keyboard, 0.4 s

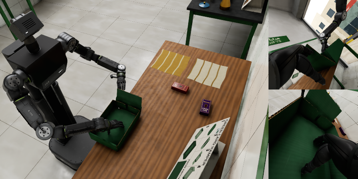R -214 1260 762, 0 100 -1, 74 1 67, 81, tips 13 -10 103, 18 90 104, 3 91 105, -10 90 102, -24 88 85. L -184 1207 1037, 4 61 -79, -3 79 61, 81, tips 13 11 103, 17 -87 105, 3 -90 105, -10 -90 102, -23 -87 86. Base. Camera 2075, -5 75 66, 100 7 0

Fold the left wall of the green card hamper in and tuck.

R> middle 1 -1 0 L> a3 r14 s31 i4 e3 index 0 -1 0
